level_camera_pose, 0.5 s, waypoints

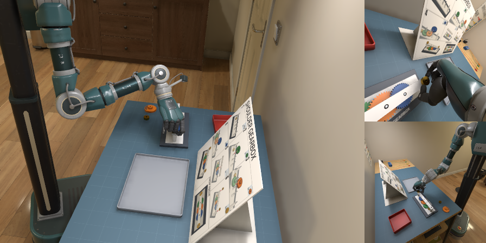R 20 740 1003, 0 100 0, 54 0 -84, 13, tips 18 27 107, 18 65 108, 7 45 62, -10 42 56, -22 41 51. Base. Camera 801, 4 57 82, 100 -7 0
R505685501500600500554500416013t500500500i500500500m500500500r500500500l500500500 B500500500

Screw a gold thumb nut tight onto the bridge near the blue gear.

R506685501500600500600500507017t500497499i500504499m500498511r500498507l500498505
